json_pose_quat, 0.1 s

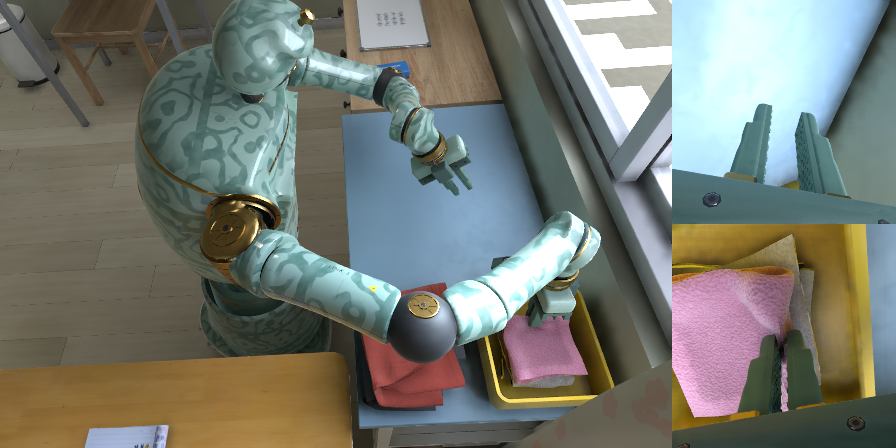R 626 -298 861, 0 -21 -98, -1 98 -21, 7. L 533 -5 890, 57 -10 -82, 82 5 56, 20. Base. Camera 303 -620 1695, -5 55 -83, 100 -1 -6
{"right": {"position": [0.626, -0.298, 0.861], "rotation": [0.002, 0.007, -0.994, 0.106], "gripper": 0.007}, "left": {"position": [0.533, -0.005, 0.890], "rotation": [0.248, 0.668, 0.680, 0.172], "gripper": 0.020}, "base": [0.000, 0.000, 0.000]}

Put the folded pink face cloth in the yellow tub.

{"right": {"position": [0.626, -0.298, 0.854], "rotation": [0.001, 0.008, -0.996, 0.091], "gripper": 0.005}}
